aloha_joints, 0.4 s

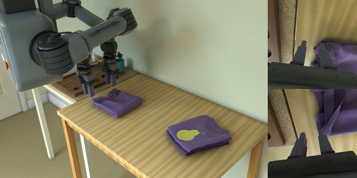R joints 97 -14 -112 108 -66 -6 19, 268 111 53, 8 4 -100, 21 -98 -3, 32. L joints 93 31 -110 110 -72 -1 0, 409 139 53, -5 0 -100, 21 -98 -1, 32. Torso joints 526. Base. Camera -208 -1153 777, 45 76 -47, 85 -53 -5
[1.616, 0.547, -1.923, 1.924, -1.255, -0.025, 0.003, 0.34, 1.695, -0.251, -1.953, 1.887, -1.144, -0.097, 0.332, 0.34, 0.526, 0.000, 0.000, 0.000]

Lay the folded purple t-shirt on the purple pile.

[1.750, 0.471, -2.007, 1.925, -1.232, 0.092, 0.067, 0.34, 1.740, -0.195, -1.900, 1.956, -1.157, -0.077, 0.347, 0.34, 0.527, 0.000, 0.000, 0.000]
